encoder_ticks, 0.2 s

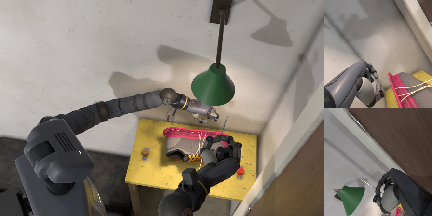R joints 101 47 -26 116 67 -94 124, 449 -183 771, 55 83 -14, 83 -55 -2, 0, tips 18 39 106, 19 51 108, 7 45 63, -10 43 56, -22 41 51. L joints 44 26 -33 88 60 -44 -13, 682 80 263, 38 -39 -84, -65 53 -54, 5, tips 17 -33 106, 18 -61 108, 6 -43 75, -10 -40 66, -21 -39 60. Torso joints 768. Base. Camera 119 -448 1487, 28 47 -83, 87 -50 1
3197,2583,1755,3373,2816,982,3463,0,18,39,106,19,51,108,7,45,63,-10,43,56,-22,41,51,2550,2346,1670,3044,2735,1548,1904,5,17,-33,106,18,-61,108,6,-43,75,-10,-40,66,-21,-39,60,768,0,0,2048

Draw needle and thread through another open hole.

3216,2585,1782,3350,2812,995,3468,0,21,52,97,21,42,103,7,45,63,-10,43,56,-21,41,52,2531,2335,1663,3024,2734,1577,1881,5,18,-32,106,17,-61,108,6,-44,75,-10,-40,67,-21,-39,60,768,0,0,2048
